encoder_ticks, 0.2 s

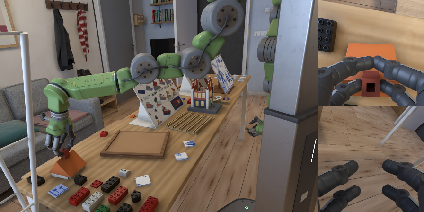R joints 80 -38 51 22 112 -66 -70, 322 -363 636, 88 -22 -42, 5 -84 55, 29, tips 18 -23 147, 18 22 147, -18 22 147, -18 -22 147. L joints 63 34 42 10 32 -87 89, 387 745 857, 20 15 -97, 61 -79 0, 0, tips 18 7 141, 18 -3 139, -18 -17 146, -18 17 145. Torso joints 714. Base. Camera -459 774 1278, 81 -47 -34, -52 -85 -7
2956,1611,2630,2299,3328,1298,1250,29,18,-23,147,18,22,147,-18,22,147,-18,-22,147,2768,2436,2532,2158,2413,1060,3055,0,18,7,141,18,-3,139,-18,-17,146,-18,17,145,714,0,0,2048

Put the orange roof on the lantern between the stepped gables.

2957,1611,2630,2299,3328,1298,1250,30,18,-23,147,18,23,147,-18,23,147,-18,-23,147,2768,2436,2532,2158,2413,1060,3055,0,18,12,143,18,-9,142,-18,-6,141,-18,6,141,714,0,0,2048
